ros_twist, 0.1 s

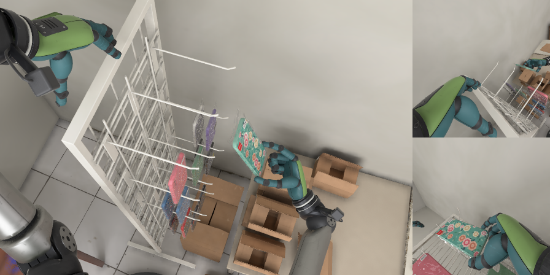R 585 191 680, -76 56 32, 63 75 19, 52, tips 15 2 125, 15 91 126, 6 45 63, -10 43 56, -22 42 51. L 295 356 1036, 0 0 -100, -91 -42 0, 96, tips 15 12 123, 21 -106 124, 4 -106 125, -13 -107 122, -28 -104 102. Camera 308 -30 1551, 19 36 -91, 89 -45 1

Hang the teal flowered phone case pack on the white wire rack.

right_twist: {linear: {x: -0.030, y: 0.026, z: 0.111}, angular: {x: 0.12, y: 0.04, z: 0.00}}
right_gripper: {position: 0.036}
right_thumb: {thumb_x: 0.000, thumb_y: 0.000, thumb_z: 0.000}
right_index: {index_x: 0.000, index_y: 0.000, index_z: 0.000}
right_middle: {middle_x: 0.000, middle_y: 0.000, middle_z: 0.000}
right_ring: {ring_x: 0.000, ring_y: 0.000, ring_z: 0.000}
right_little: {little_x: 0.000, little_y: 0.000, little_z: 0.000}
left_twist: {linear: {x: 0.000, y: 0.000, z: 0.000}, angular: {x: 0.00, y: 0.00, z: 0.00}}
left_gripper: {position: 0.096}
left_thumb: {thumb_x: 0.000, thumb_y: 0.000, thumb_z: 0.000}
left_index: {index_x: 0.000, index_y: 0.000, index_z: 0.000}
left_middle: {middle_x: 0.000, middle_y: 0.000, middle_z: 0.000}
left_ring: {ring_x: 0.000, ring_y: 0.000, ring_z: 0.000}
left_little: {little_x: 0.000, little_y: 0.000, little_z: 0.000}
